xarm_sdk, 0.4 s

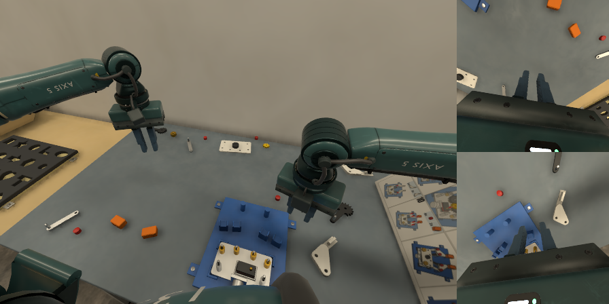R 384 -61 109, 9 -7 -99, -31 -95 3, 28. L 430 348 169, -1 0 -100, -48 88 0, 18. Base. Head 17 40. Camera 111 24 487, 73 22 -64, 29 -96 0
right.set_servo_cartesian([383.6, -61.1, 109.1, 178.0, -6.3, -18.0])
right.set_gripper_position(213)
left.set_servo_cartesian([430.2, 347.7, 169.3, 179.9, -0.6, -151.4])
left.set_gripper_position(136)
base.move(0.0, 0.0, 0.0)
head.move(17.0, 40.2)

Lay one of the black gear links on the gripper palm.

right.set_servo_cartesian([450.6, -150.6, 106.4, 178.7, -12.5, -31.7])
left.set_servo_cartesian([430.0, 348.0, 169.4, 179.9, -0.6, -151.4])
base.move(0.0, 0.3, 0.0)
head.move(16.8, 40.2)
